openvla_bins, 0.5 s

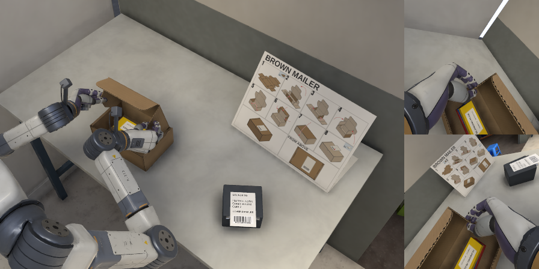R -163 -30 1357, 9 -40 91, 95 31 4, 2, tips 14 40 123, 25 57 126, 7 58 126, -10 43 56, -22 42 51. L -335 -123 1429, 78 -4 63, 56 49 -66, 1, tips 14 -38 124, 23 -53 125, 6 -55 126, -10 -43 56, -22 -42 51. Base. Camera 1219, 0 -62 -79

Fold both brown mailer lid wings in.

119 165 142 122 123 130 0 128 127 128 128 127 127 128 128 129 128 128 128 128 128 128 112 162 144 122 125 132 0 129 129 129 127 129 127 128 128 128 128 128 128 128 128 128 128 128 128
